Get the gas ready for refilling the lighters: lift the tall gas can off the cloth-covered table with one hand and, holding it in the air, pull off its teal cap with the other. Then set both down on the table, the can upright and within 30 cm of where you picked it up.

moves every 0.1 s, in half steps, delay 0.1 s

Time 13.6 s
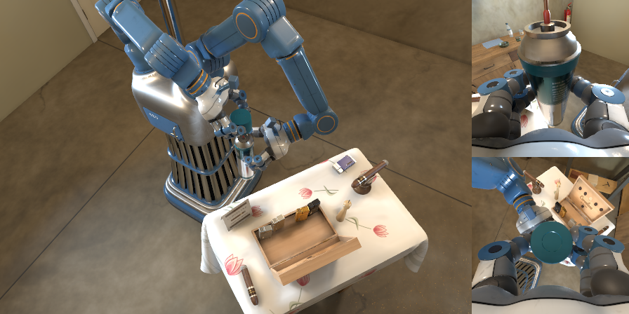C559 R489660373563574478467500406044t500467615i516533617m485532617e414633449 L493696373407526475474500597045t500536615i515468617m485468617e505626422

R510516497500502500500 L575482486500474500500
R513526493500504500500 L589480483500470502500
R517536491500506500500 L599480480500466502500
R527552488500510500500 L605478479500464500500
R535566485500512500500 L607478479500462500500
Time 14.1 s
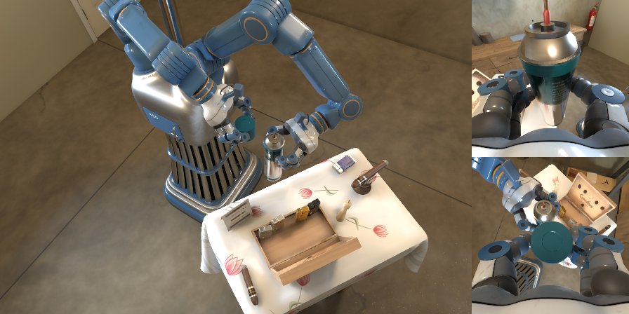C559 R492666372562575476464500407044t500467615i516533617m485533617e415635448 L516692368416526452450500587045t500536615i515468617m485468617e509628423

R541578481500512498500 L607478479500462500500
R542590476500514498500 L605478477498464500500
R544594476498516500500 L605478477498464500500
R542594476498516500500 L605478477500462500500
R539596481500516500500 L604478473500462500500
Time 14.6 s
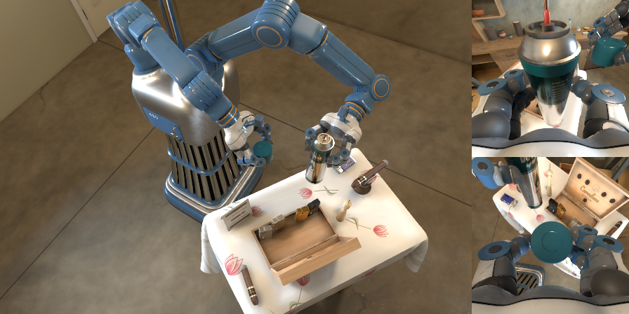C559 R503688366559574468452500412044t500467615i516533617m485533617e425645445 L545686362437526427424500565045t500536615i515468617m485468617e515633424

R533600483500516500500 L602480466500462500500
R529602484498514500500 L597484454500462500500
R523602486498510500500 L590488443500462498500
R517598493 L581490429498462498500
R512590495500502500500 L570496418498462500500
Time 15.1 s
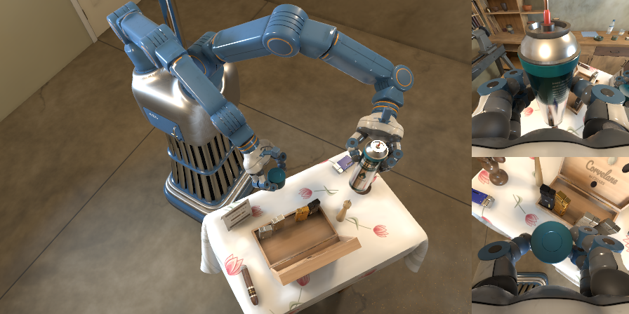C559 R512716361554574461442500419044t500467615i516533617m485533617e435663442 L572682352466527410407500536045t500536615i515468617m485468617e521640423

R506574496 L559510411500462500500
R500558498 L551526412500462500500
R500538500 L540554427498466500500e499542460
R500526502 L528580448498474500500
R500514502 L516594471500486498500
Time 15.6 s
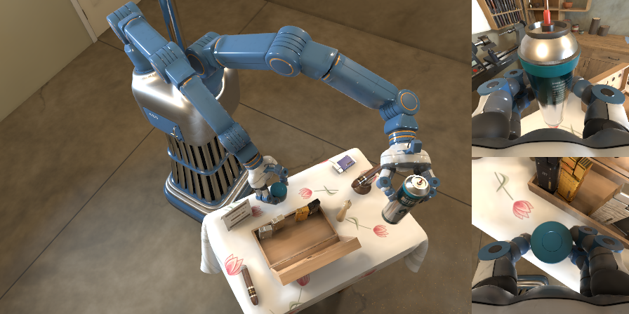C559 R514735360554575460441500419044t500467615i516533617m485533617e438675441 L587688330496526403400500504045t500536615i515468617m485468617e523650414

R500508502 L505592490500494498500
R500502500 L500576498
L498558500
R498500500 L500540500
L500526500
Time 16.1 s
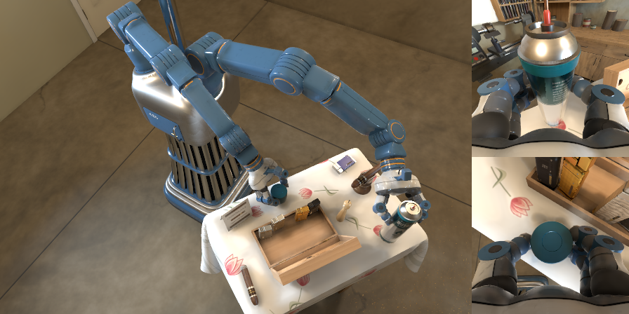C559 R514737360554574460441500419044t500467615i516533617m485533617e438677440 L590710326503526403400500497045t500536615i515468617m485468617e526662410

Rt500519492i498482493m501483493 L498514502
L498508502
hold
hold
hold
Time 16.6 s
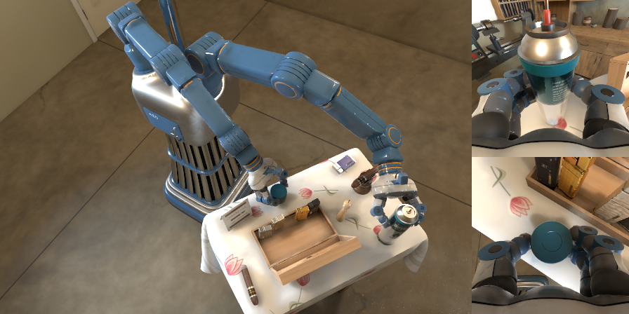C559 R514737360554574460441500419044t500467615i516533617m485532617e438677440 L590714326503526403400500497045t500536615i515468617m485468617e526665410

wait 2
Rt500515494i498486495m501487495 L500502500t500486496i501514495m501514495
Rt500505499i499495499m500495499 Lt500495499i500505499m500505499
Rt500499500i500501500m500501500 Lt500501500i500499500m500499500
Rt500499500i500501500m500501500 Lt500501500
Rt500499500i500502500m500502500 Lt500501500i500498500m500498500
Rt500498500i500502500m500502500 Lt500502500i500498500m500498500
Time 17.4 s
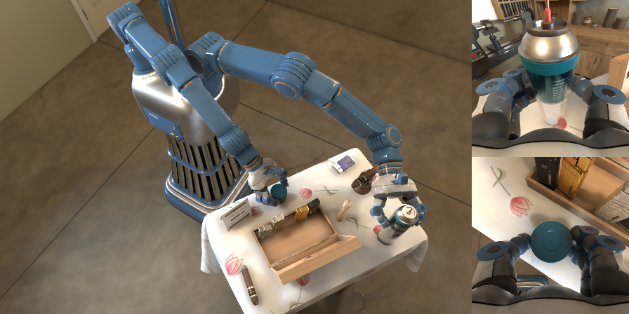C559 R514737360554574460441500419048t500464616i516535618m485534618e438677440 L590714326503526403400500497049t500538616i516467617m486466617e526665410

Rt500494500i499506500m500506500 Lt500505500i499493500m499493500
Rt500488500i499512500m500512500 Lt500512500i499486500m499487500
Lt500509500i499488500m499489500
Ri500507500m500508500 Lt500506500i500492500
hold
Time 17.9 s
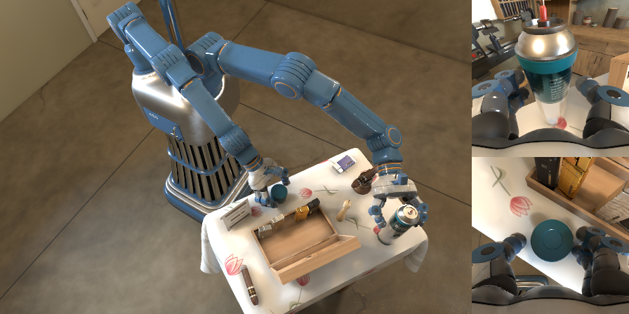C559 R514737360554575460441500419065t500456616i515543618m485543618e438677440 L589714326503526403400500497067t500546616i515457618m485457618e526665410

hold
R500496502 L500498502
R498486502 L499498512
R496472502 L498496528
R493452507 L500490546
R489434509 L499484562
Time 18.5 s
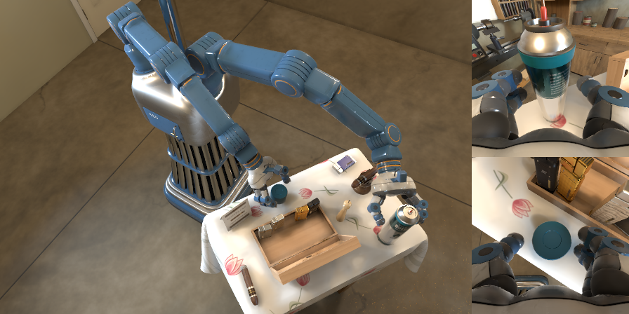C559 R513734361554574460441500419072t500452616i515546618m485547618e437674441 L589714329503526403400500497072t500548616i515454618m485454617e526663411

R483416513 L498472576
R476406520 L497460585
R470402523 L497446583
R468408525 L498440576
R474426520 L499448560
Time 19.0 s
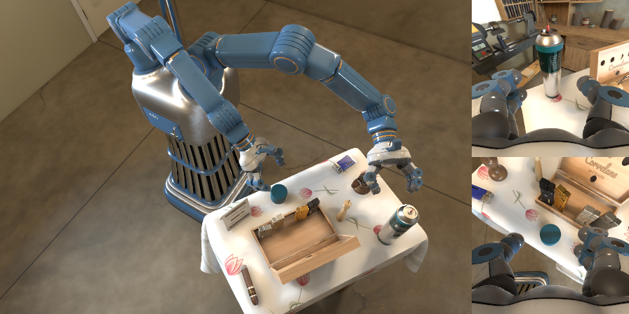C559 R508712365554574460441500419072t500452616i515546618m485547618e431652445 L589705349503526403400501497072t500548616i515453618m484453617e525648419

R481448514 L499462542
R493472507 L500480520
hold
hold
hold
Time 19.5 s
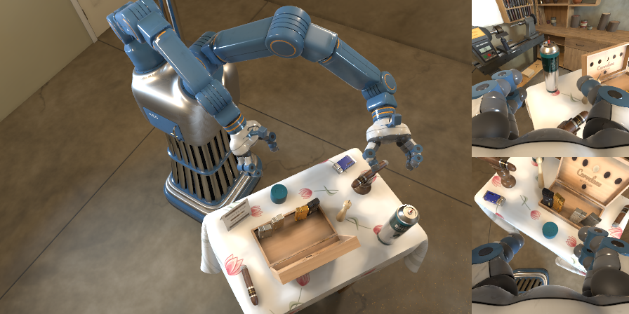C559 R504699368554574460441500419072t500452616i515546618m485547618e427642448 L588697359503526403400500497072t500548616i515453618m484453617e523641424

hold
R498500500
hold
hold
hold
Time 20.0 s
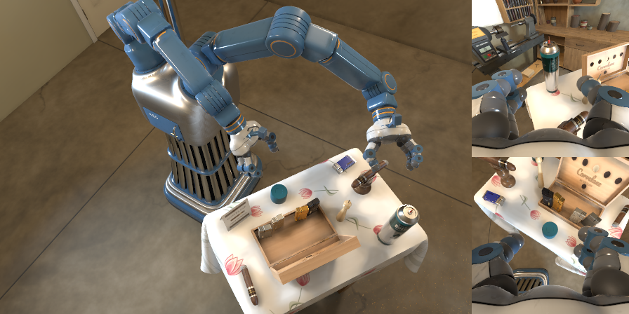C559 R503700368554574460441500419072t500452616i515546618m485547618e427642448 L588697359503526403400500497072t500548616i515453618m484453617e523641424

hold
hold
hold
hold
hold
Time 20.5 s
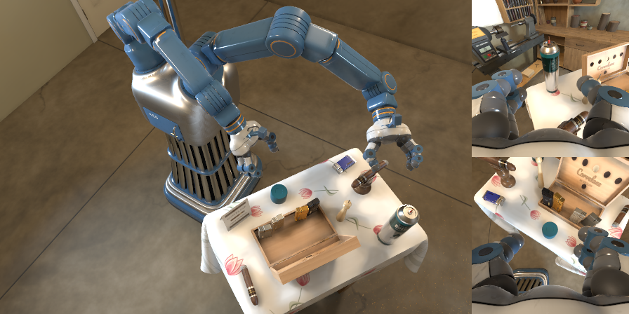C559 R503699368554574460441500419072t500452616i515546618m485547618e427642448 L588697359503526403400500497072t500548616i515453618m484453617e523641424

done
